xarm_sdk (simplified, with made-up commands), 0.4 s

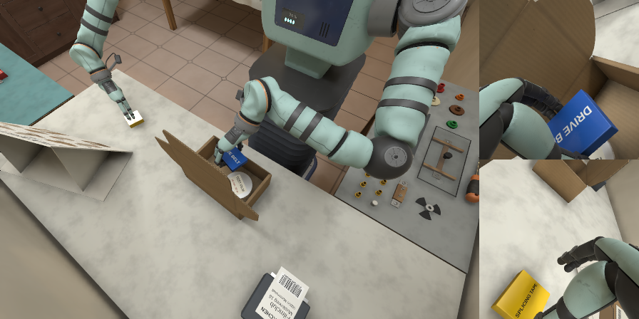R 456 -464 69, 0 0 -100, 32 95 0, 78, tips 12 -6 105, 18 85 105, 3 84 105. L 424 -7 138, 0 0 -100, -97 24 0, 51, tips 13 -3 104, 18 -65 105, 3 -66 105. Base. Camera 660 216 684, -39 -31 -87, -59 80 -2
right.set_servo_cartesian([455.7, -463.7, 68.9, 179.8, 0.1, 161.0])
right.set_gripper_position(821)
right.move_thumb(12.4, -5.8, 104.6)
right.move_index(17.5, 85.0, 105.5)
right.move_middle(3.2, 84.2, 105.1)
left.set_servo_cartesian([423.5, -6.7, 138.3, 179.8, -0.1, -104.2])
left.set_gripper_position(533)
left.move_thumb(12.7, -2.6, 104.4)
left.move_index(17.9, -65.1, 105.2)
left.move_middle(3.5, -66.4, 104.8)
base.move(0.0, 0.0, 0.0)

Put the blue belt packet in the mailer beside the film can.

right.set_servo_cartesian([456.0, -464.0, 68.6, 179.8, 0.0, 161.1])
right.move_thumb(12.4, -5.8, 104.7)
right.move_middle(3.2, 84.4, 105.1)
left.set_servo_cartesian([437.5, -64.1, 108.8, 179.9, 0.1, -92.5])
left.set_gripper_position(376)
left.move_thumb(13.5, -11.6, 104.5)
left.move_index(17.6, -58.0, 104.3)
left.move_middle(3.5, -64.7, 104.6)
